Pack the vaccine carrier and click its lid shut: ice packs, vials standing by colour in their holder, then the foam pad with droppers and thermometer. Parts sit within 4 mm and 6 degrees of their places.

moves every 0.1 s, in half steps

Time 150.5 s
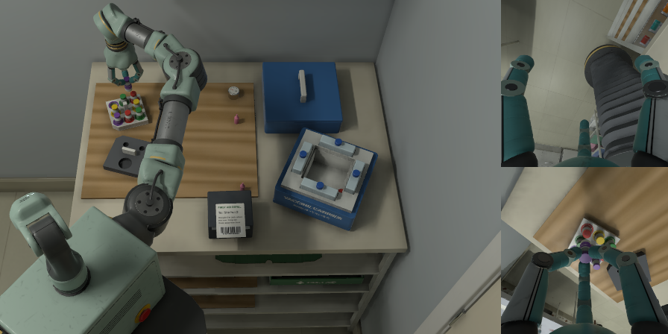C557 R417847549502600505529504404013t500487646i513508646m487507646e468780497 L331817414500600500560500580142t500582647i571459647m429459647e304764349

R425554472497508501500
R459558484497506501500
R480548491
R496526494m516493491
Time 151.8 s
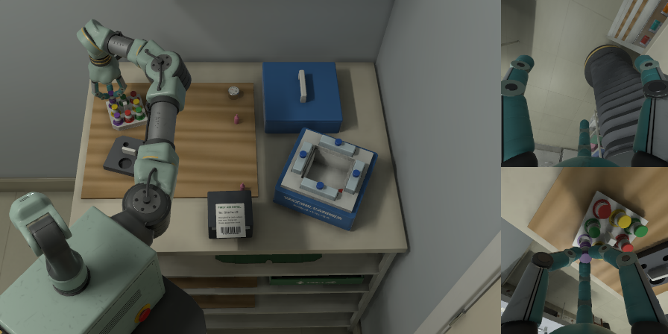C557 R407858546501600503525503403013t500487646i513507646m487508646e459784498 L331817414500600500560500580142t500582647i571459647m429459647e304764349

hold
R501502498
R499506502
R499512502
R498514499
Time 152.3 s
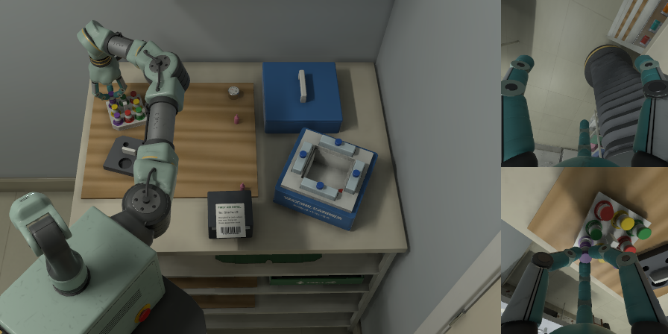C557 R407860547501600503525503403013t500487646i513507646m487508646e458785499 L331817414500600500560500580142t500582647i571459647m429459647e304764349

R501518496
R501520496
R501520496i484492491m516492491
R501518496
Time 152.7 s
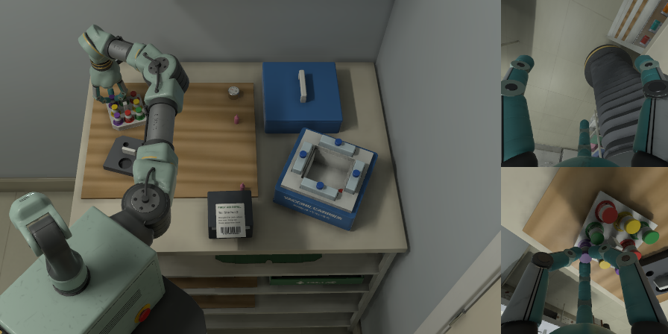C557 R407864547501600503525503403013t500487646i513508646m487508646e458787499 L331817414500600500560500580142t500582647i571459647m429459647e304764349

R501510496
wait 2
Rt500508496i488494494m512493494
R501496496t500503499i496498498m504498498
R501494496t500499500i501500500m499500500
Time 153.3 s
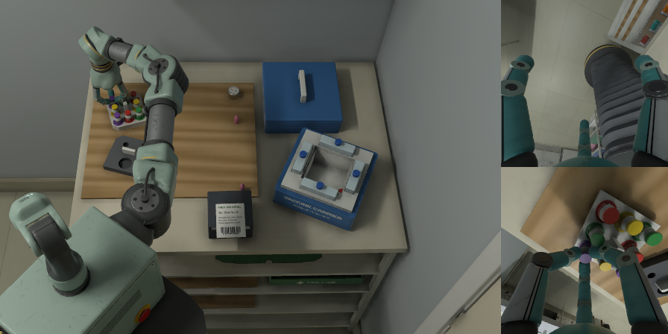C557 R407865547501600503525503403014t500487646i514508646m486508646e457787499 L331817414500600500560500580142t500582647i571459647m429459647e304764349

R501488496t500498500i502501500m498501500
R504472495498500499500t500497500i502501500m498502500
R511456491498498499500
R533452477497492501500
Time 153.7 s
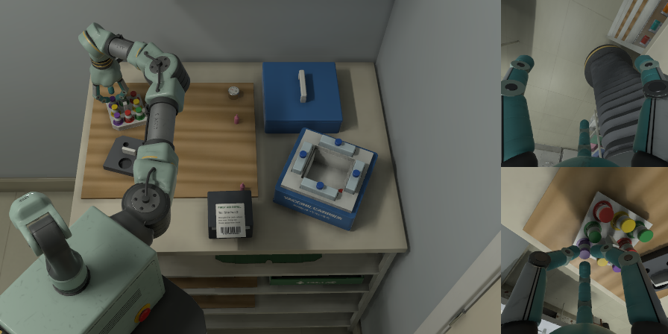C557 R408861546502600503526502403019t500484647i516509646m484510647e458786499 L331817414500600500560500580142t500582647i571459647m429459647e304764349

R554458465497488503500t500498500m499500500
R557478462497488503500t500498500
R546494469497492503500t500498500
R525504481
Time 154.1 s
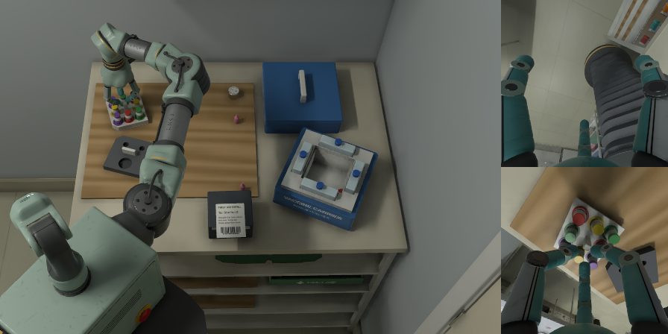C557 R417858541499600501532501405021t500482647i516509646m484510647e471784497 L331817414500600500560500580142t500582647i571459647m429459647e304764349

R510502491498498499500
R501498496
hold
hold
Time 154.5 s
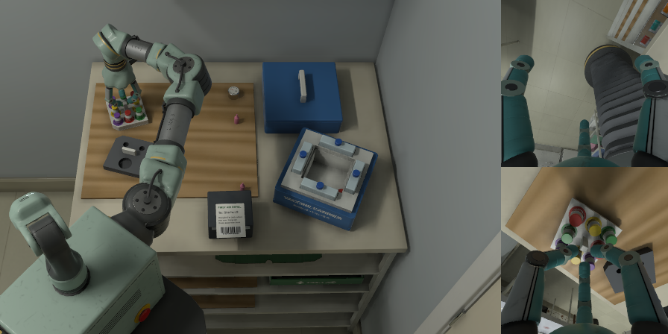C557 R417858540500600500532500405021t500481647i516509646m484510647e472784497 L330817414500600500560500580142t500582647i571459647m429459647e304764349

R501498496
R501504496
R501512496
R501518498
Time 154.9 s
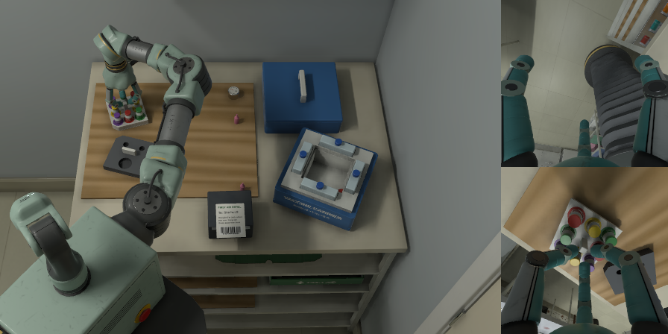C557 R418860540500600500532500405021t500481647i516509646m484510647e472784497 L331817414500600500560500580142t500582647i571459647m429459647e304764349

R501524498
R501524498500500500500
R501516496
hold
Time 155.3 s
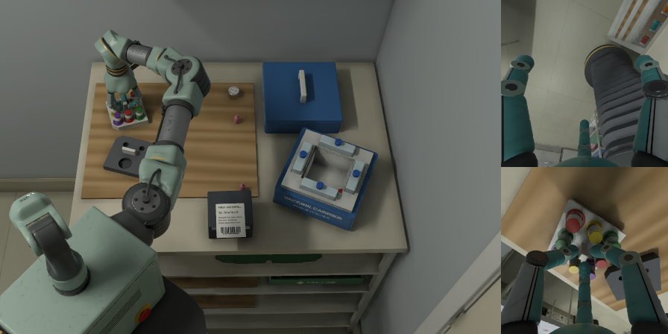C557 R418864540500600500532500405021t500481647i516509646m484510647e471786497 L331817414500600500560500580142t500582647i571459647m429459647e304764349

hold
R499496496
hold
hold
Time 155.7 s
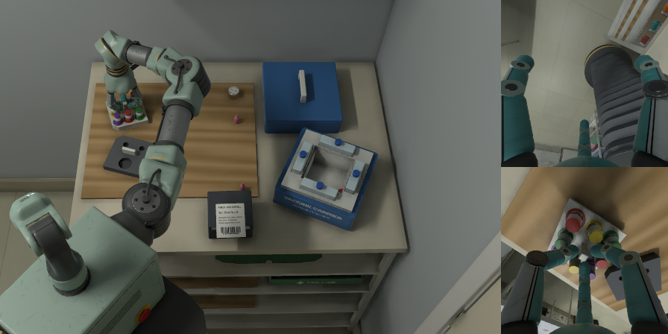C557 R417864540500600500532500405021t500481647i516509646m484510647e471786497 L331817414500600500560500580142t500582647i571459647m429459647e304764349

hold
Rt500505500i496498500m504497500
hold
Rt500505500i496498500m504497500
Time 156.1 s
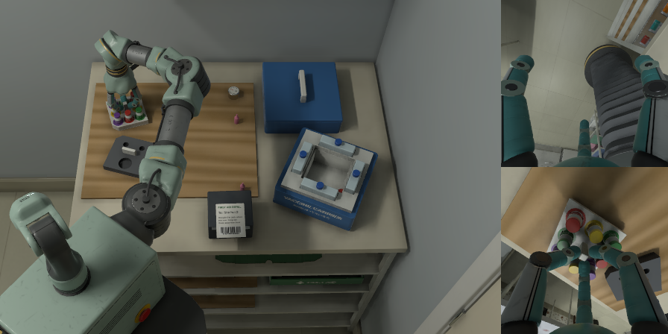C557 R417864540500600500532500405014t500485647i513508646m487507647e471786497 L331817414500600500560500580142t500582647i571459647m429459647e304764349

Rt500505500i496497500m505498500
Rt500499500i496497500m505498500
Rt500503498i497498498m504498498
Rt500509495i489494493m511494493
Rt500516492i482490488m517490488
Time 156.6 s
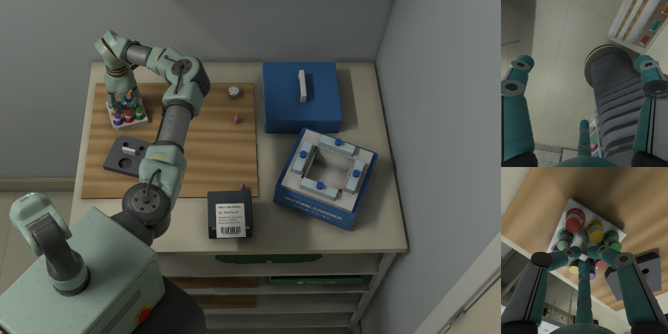C557 R418864540500600500532500405010t500487646i511506646m489506646e471786497 L331817414500600500560500580142t500582647i571459647m429459647e304764349

Rt500517491i480489487m519489487
hold
Rt500515492
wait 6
R504474495
R513454492500498500500
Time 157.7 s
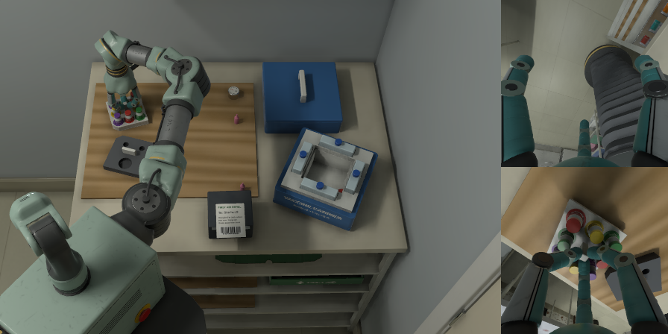C557 R418864540500600500532500405009t500488646i511507646m489506646e471786497 L331817414500600500560500580142t500582647i571459647m429459647e304764349

R541436480500494500500
R572436467500490500500
R601442456500488500500
R619454449500486500500
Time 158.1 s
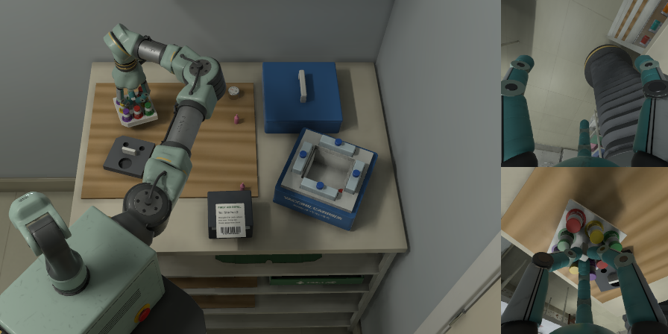C557 R428854536500600500537500407009t500488646i511507646m489506646e484784493 L331817414500600500560500580142t500582647i571459647m429459647e304764349

R624464447498484499500
R625470447498482499500
R624472447498480499500
R624472447500480500500m520490487e596550429
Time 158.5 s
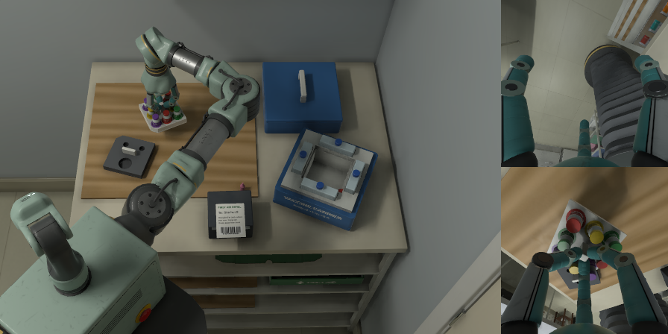C557 R449849528499600500546500411009t500488646i511507646m489506646e505789483 L331817414500600500560500580142t500582647i571459647m429459647e304764349

R624470447501478498500
R624470447501478498500
R625470447499476497500
R626472446498476499500
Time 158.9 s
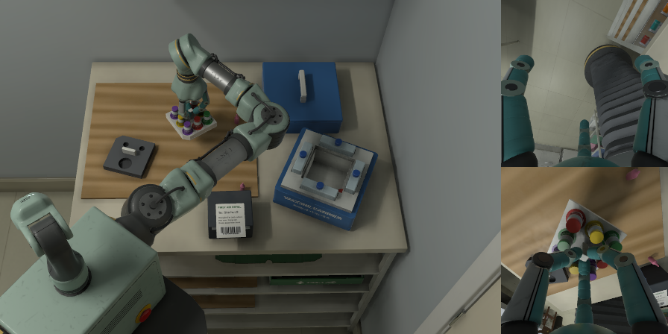C557 R471844519500600501557501418009t500488646i511507646m489506646e521796469 L331817414500600500560500580142t500582647i571459647m429459647e304764349

R625472447498476499500e567502415
R625470447499476497500e560496415
R625470447499476497500
R625470447501476498500
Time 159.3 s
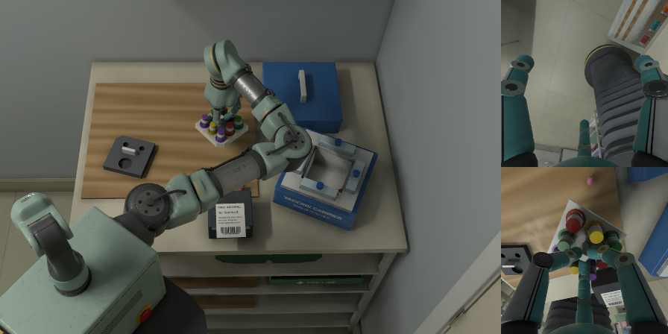C557 R493840510500600500569500427009t500488646i511507646m489506646e532796453 L331817414500600500560500580142t500582647i571459647m429459647e304764349

R625472447500476500500e548470409
R625470447500478500500e541468410
R625470447498478499500e533472416
R625470447501478498500
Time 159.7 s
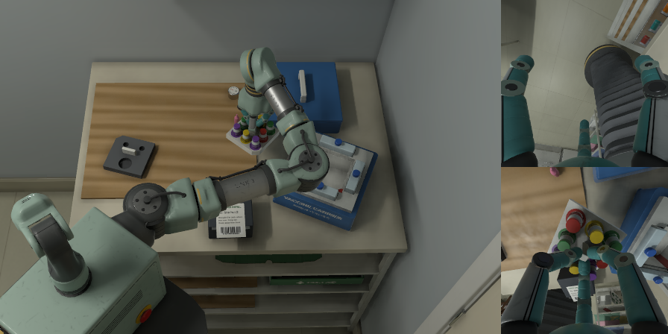C557 R515835501499600500578500437009t500488646i511507646m489506646e540791437 L331817414500600500560500580142t500582647i571459647m429459647e304764349

R625472447501478498500
R624474447500478500500
R624472447498480499500e512462434
R625476447501482498500e508466446
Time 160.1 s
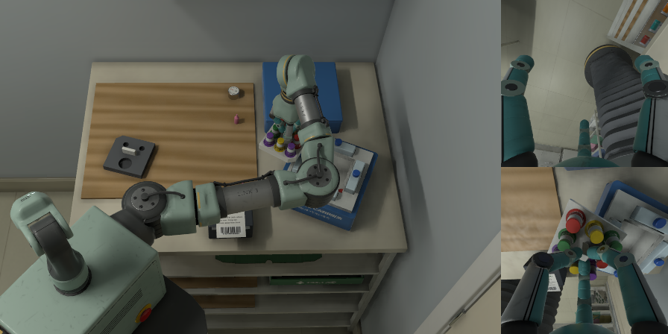C557 R537831492500600500586500448009t500488646i511507646m489506646e543784423 L331817414500600500560500580142t500582647i571459647m429459647e304764349

R626488446501482498500e506480451
R623500449501484498500
R605526453500486500500t500514493i480489486m520490487
R582546462500490500500
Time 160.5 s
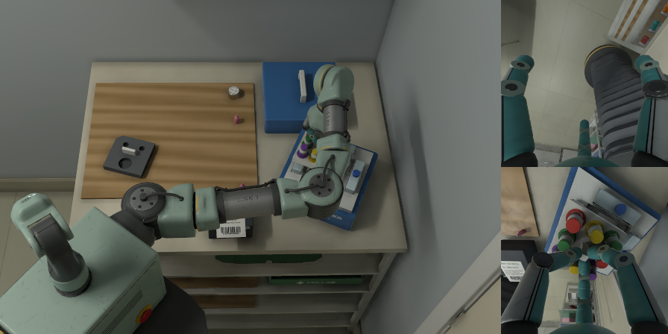C557 R558832484500600500590500457009t500488646i511507646m489506646e544781415 L331817414500600500560500580142t500582647i571459647m429459647e304764349

R550552477500492500500
R528544486
R508526494501496498500
R501510496
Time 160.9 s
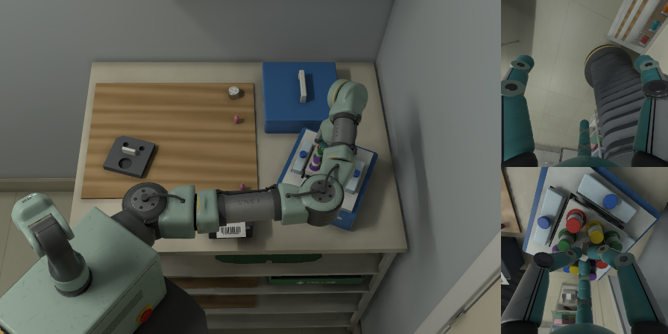C557 R565840481500600500592500460009t500488646i511506646m489506646e545786414 L331817414500600500560500580142t500582647i571459647m429459647e304764349

hold
hold
hold
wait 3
R501498498
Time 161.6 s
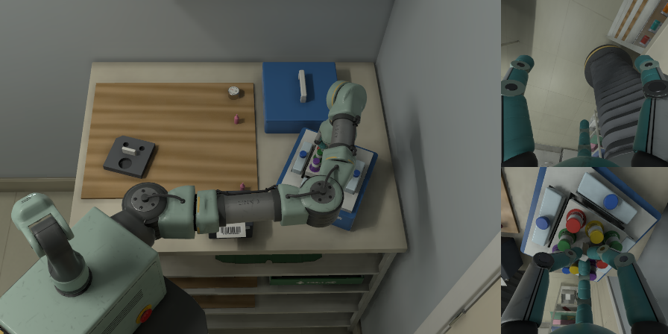C557 R565841481500600500592500461009t500488646i511506646m489506646e545786414 L331817414500600500560500580142t500582647i571459647m429459647e304764349

hold
hold
hold
R499500496501502503500
R497506495501504503500
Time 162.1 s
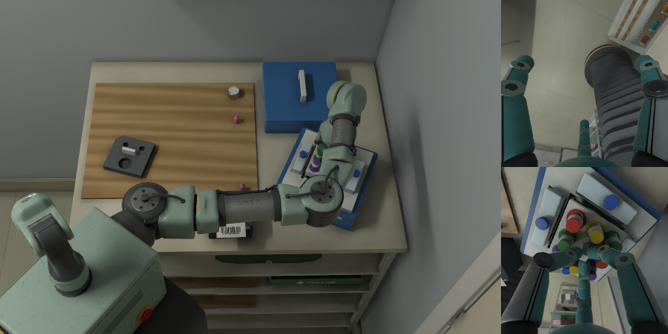C557 R565841481500600500592500461009t500488646i511506646m489506646e545786414 L331817414500600500560500580142t500582647i571459647m429459647e304764349

R497512495e500520500
R499516496
R501520496
R501522496
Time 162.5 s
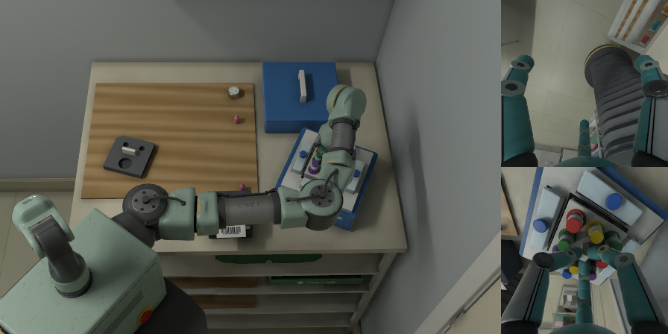C557 R565844481499600500591501459009t500488646i511506646m489506646e545790413 L331817414500600500560500580142t500582647i571459647m429459647e305764349

R501522498
R499520497
R501512498i479490487m520491487
hold
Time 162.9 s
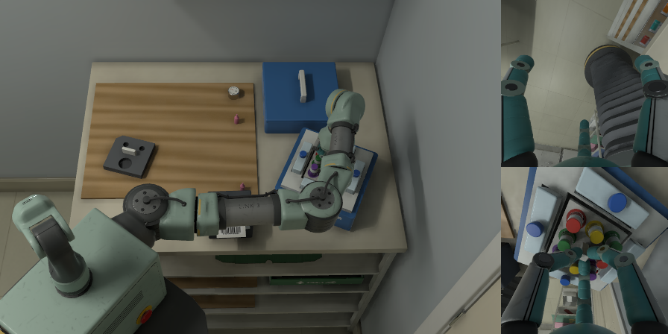C557 R565848481499600500591501459009t500488646i511506646m489506646e545792413 L331817414500600500560500580142t500582647i571459647m429459647e305764349

hold
hold
R499514497
R499532497
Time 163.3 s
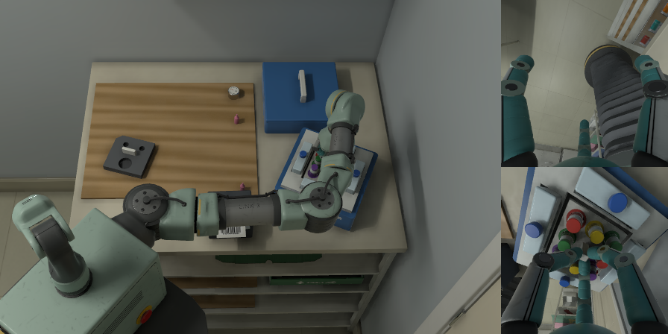C557 R565849481499600500591501459009t500488646i511507646m489506646e545792413 L331817414500600500560500580142t500582647i571459647m429459647e305764349

R499550497
R501554496e495544503
R501548496
R501534496
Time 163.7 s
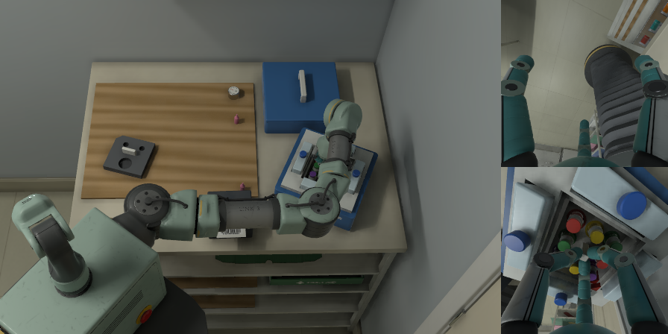C557 R565859481499600500591501459009t500488646i511507646m489506646e544799413 L331817414500600500560500580142t500582647i571459647m429459647e304764349

R499518497
hold
hold
hold
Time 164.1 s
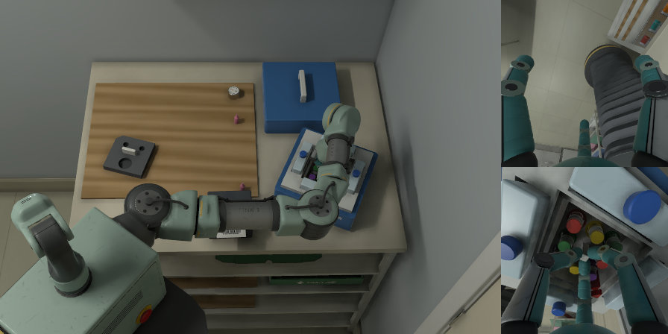C557 R565861481499600500591501459009t500489646i511507646m489506646e544801413 L331817414500600500560500580142t500582647i571459647m429459647e304764349

Rt501510495i484492490m516493490
R501496498t500503498i494497497m506497497
R501494498t500499500i501500500m499500500
R501488498t500498500i502501500m498501500
R499472497t500497500i502501500m498501500
R493452496i502501500m498501500
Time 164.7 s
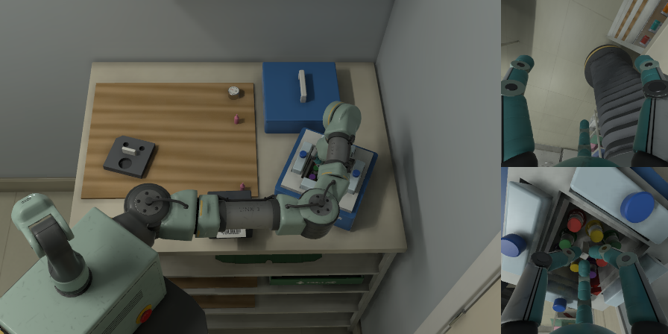C557 R564859481499600500591501459015t500485646i514508647m487507647e544800414 L331817414500600500560500580142t500582647i571459647m429459647e304764349

R470432494t500498500
R442422491500498500500t500498500m498501500e504464482
R407432488t500498500
R385452484500496500500m499501500e499516483
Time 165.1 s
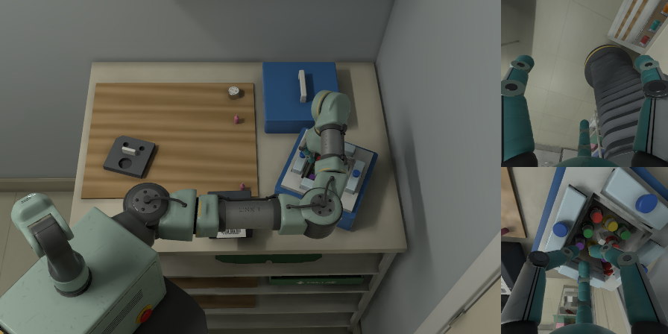C557 R553847480500600500592500460019t500483646i515509647m485508647e545794410 L331817414500600500560500580142t500582647i571459647m429459647e304764349

R371476482e494556492
R367492482499496502500e493564502
R367502482499496502500e494540511
R369512483e497516516
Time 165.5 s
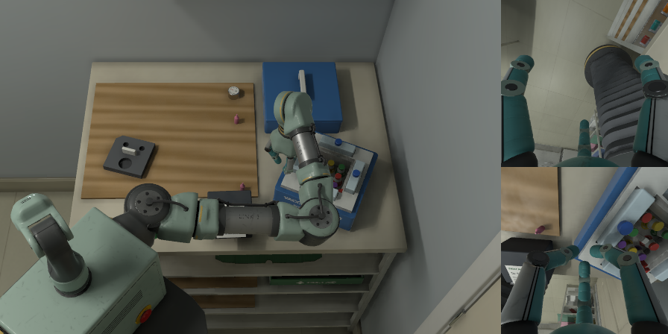C557 R530846477500600500593500462019t500483646i515509647m485509647e544802409 L331817414500600500560500580142t500582647i571459647m429459647e304764349

R369526483e496516524
R375538483500498500500e497516528
R397554486500496500500e495524528
R421564490e493522527
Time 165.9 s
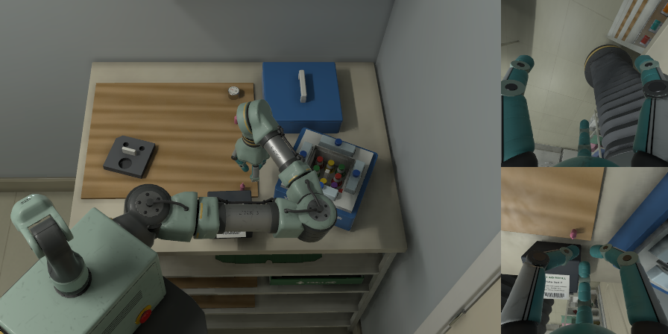C557 R510854475501600500593499464019t500483646i515509647m485509647e543804413 L331817414500600500560500580142t500582647i571459647m429459647e305764349

R454562493e495516515
R476550496e499502508
R493528496e501494503
R497510495e503494499
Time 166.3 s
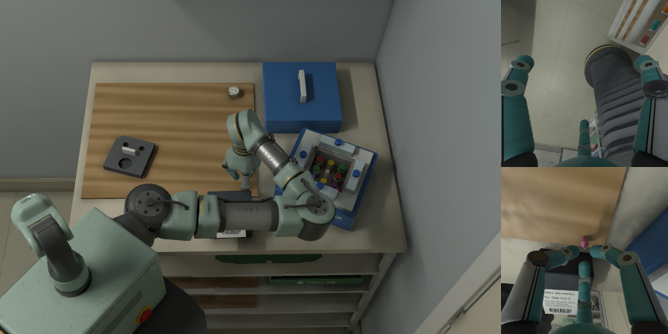C557 R505862475500600500593500464019t500483646i515509647m485509647e543806415 L331817414500600500560500580142t500582647i571459647m429459647e304764349

hold
hold
R501498498
Rt500496500i503502500m497502500
R503500499
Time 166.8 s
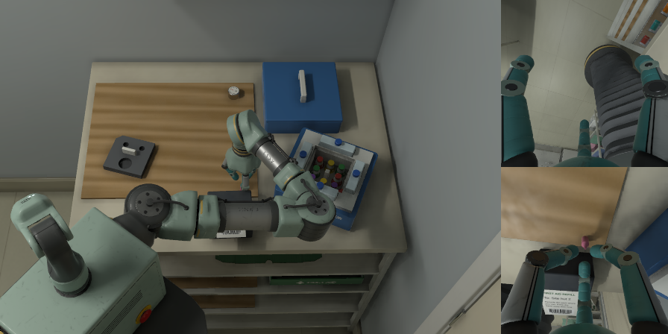C557 R505862474500600500593500464022t500481646i516510647m484510647e543805415 L331817414500600500560500580142t500582647i571459647m429459647e304764349

R503504499e502494501
R503512499499498502500e501494503
R501520496e501492503
R501534496e501494503
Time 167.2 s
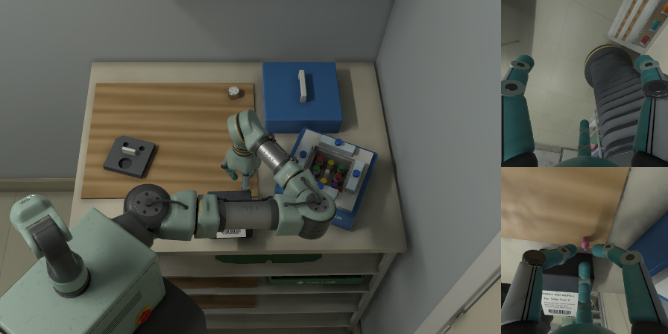C557 R505863474500600499594500465024t500479646i518511647m485509645e543804416 L330817414500600500560500580142t500582647i571459647m429459647e304764349

R501548496m497502502
R504558499m495502503e499508497
R506564502m492502505e499516491
R506504506500500500500t500499500i501500500m489502506e499500502
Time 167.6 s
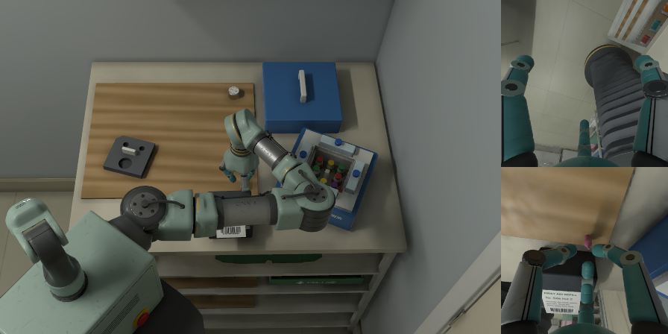C557 R504864473501600495594497465023t500479646i518511647m490512642e543799419 L330817412500600500560499580142t500582647i571459647m429459647e304764349

R508502507501500503500m486502508
R508504507m485502508
Rm489500504
Rm493500502
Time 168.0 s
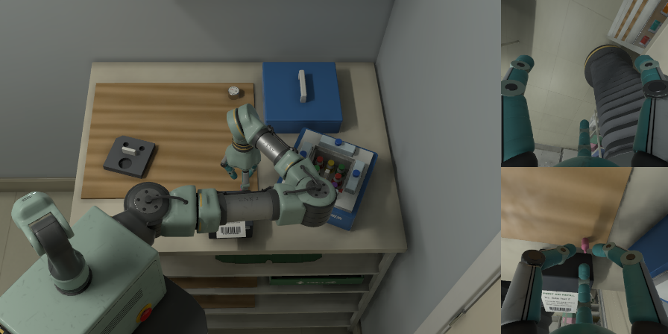C557 R505863476500600493594498466030t500478646i519511647m478512649e543799420 L331817415500600500560500580142t500582647i571459647m429459647e305764349

hold
R501504492m494500501
hold
R501502496m493501501
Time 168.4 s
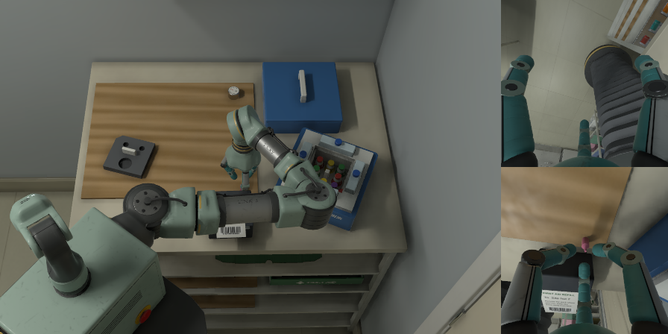C557 R505863475500600495594498466028t500478646i519511647m480511648e543799419 L331817414500600500560500580142t500582647i571459647m429459647e304764349

R501500496
R501498496m494501500
R501496496
R499494496i499499499m500500499
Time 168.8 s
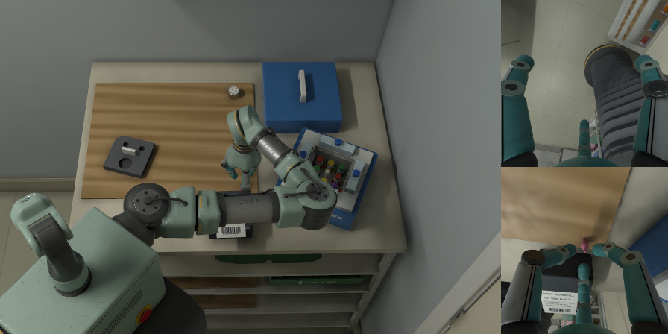C557 R505863476500600495594499465029t500478646i519511647m479510647e543799419 L331817414500600500560500580142t500582647i571459647m429459647e304764349

R499490496t500503499i494497498m507497498
R499486496t500507498i490494496m512495496
R501486496t500509496i488493494m515493493
Rt500498501i504502501m497502501
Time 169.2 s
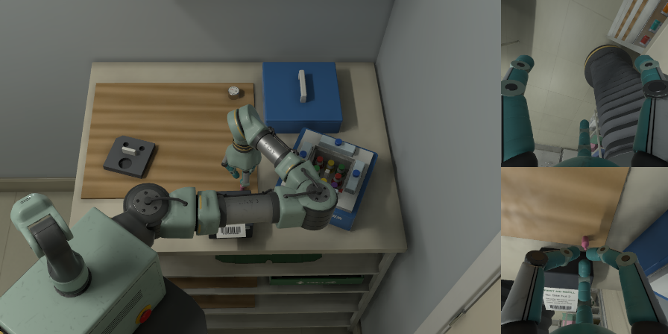C557 R505861475500600496594499465008t500485644i509505642m491505642e543799419 L331817414500600500560500580142t500582647i571459647m429459647e304764349

Rm493504503
R501498498i509505504
Rt500498501
hold
R502500494504500499500
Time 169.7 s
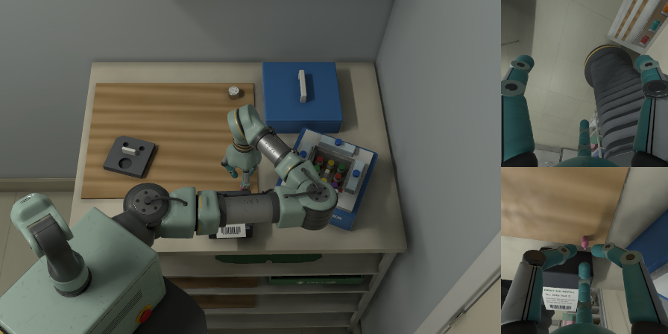C557 R505861475500600496594499465025t500479646i518510646m482510646e544798419 L331817414500600500560500580142t500582647i571459647m429459647e304764349

R501504492509502499500
R501512490509502499500
R500522494e501506492
R501536496e501496503
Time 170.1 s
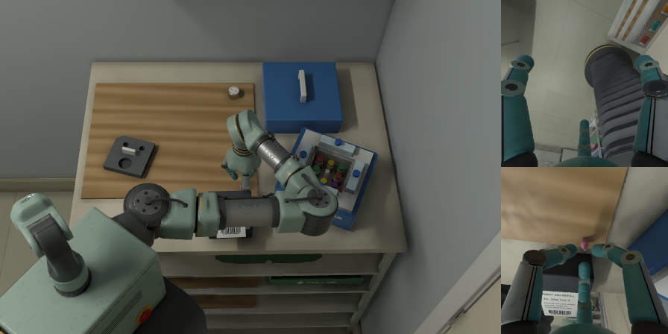C557 R505863475500600500593500464024t500479646i518510646m484510646e544800416 L331817414500600500560500580142t500582647i571459647m429459647e304764349

R503550497m498501501e499496508
R503560499m496501502e498508506
R506564502m493501504e499516496
R506504506499500502500t500499500i501501500m489501506e500500500
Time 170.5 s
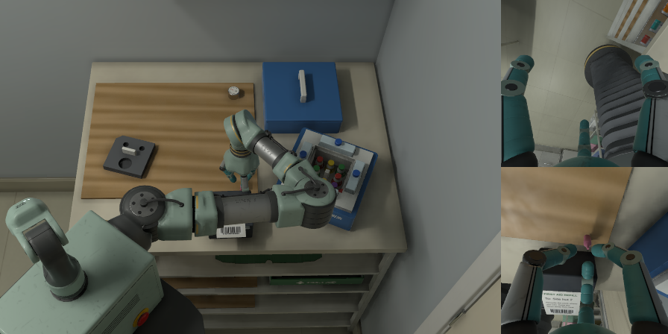C557 R504864473502600496593497464022t500479647i518510646m491512641e544795420 L330817412501600500560499580142t500582647i571459647m429459647e304764349

Rm486502508
R510504508i501501500m485502509
Rm488500505
Rm492500503
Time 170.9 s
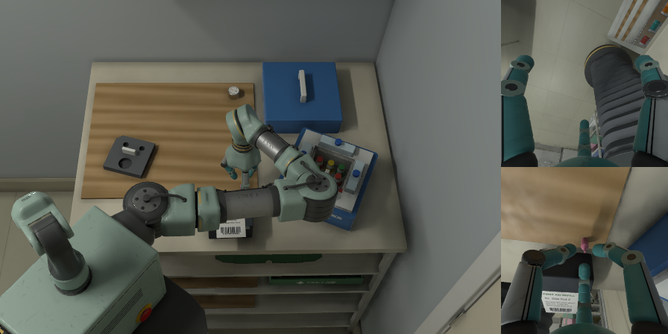C557 R505863476501600494593497465029t500478647i519511646m479512648e544794421 L331817415500600499560500580142t500582647i571459647m429459647e305764349

R501506490506500500500
R501506492m493500502
R501504496
R501502496m492501501
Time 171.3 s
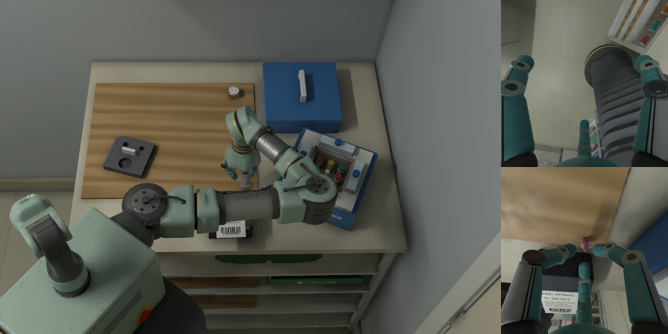C557 R505863475501600495594497465028t500478647i519511646m481511648e544794420 L331817414500600500560500580142t500582647i571459647m429459647e304764349

R501500496
R501498496
R501496496
Rt500501500i499499500m497501500
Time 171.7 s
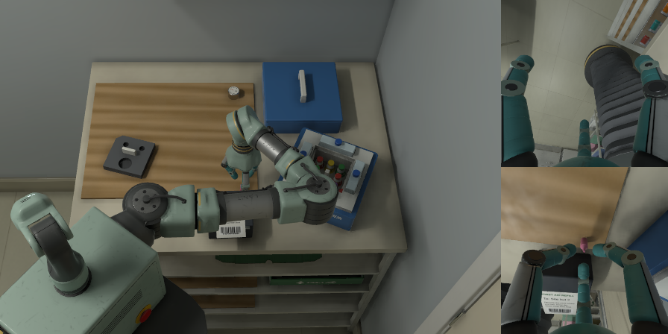C557 R505863476501600496594498465029t500478647i519511646m479510648e544794420 L331817414500600500560500580142t500582647i571459647m429459647e304764349

R499492496m500501500
R499486496
Rm501501500
R501490498m502500499
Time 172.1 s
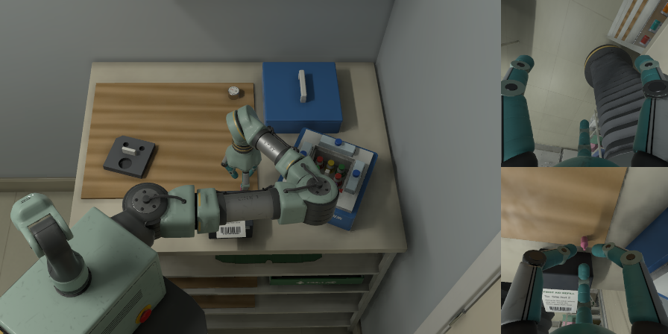C557 R505861475501600497593498464028t500479646i518510646m479511648e544794419 L331817414500600500560500580142t500582647i571459647m429459647e304764349

hold
hold
Rm501500500
hold
R500500494504500501500
